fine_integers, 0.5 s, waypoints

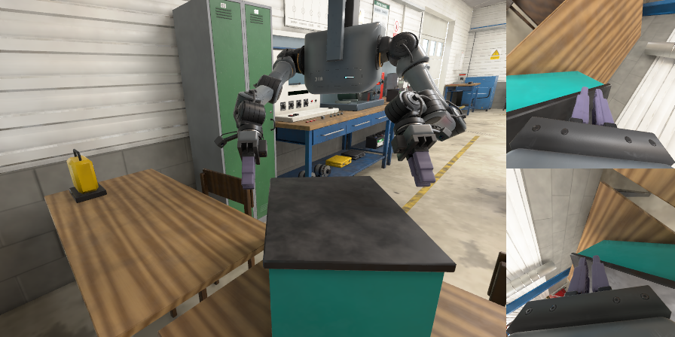R 811 14 1017, 62 33 -71, -62 -33 -71, 12. L 619 373 1017, 62 33 -71, 63 33 71, 12. Base. Camera 1285 358 1247, -78 -54 -31, -55 83 -6
81053,1390,101737,-20746,12470,-5175,1170,61907,37315,101702,13359,22148,9212,1238,0,0,0

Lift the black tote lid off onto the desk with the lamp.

81071,1395,98969,-20744,12475,-5176,1170,61892,37343,98971,13357,22141,9222,1238,10,39,-5
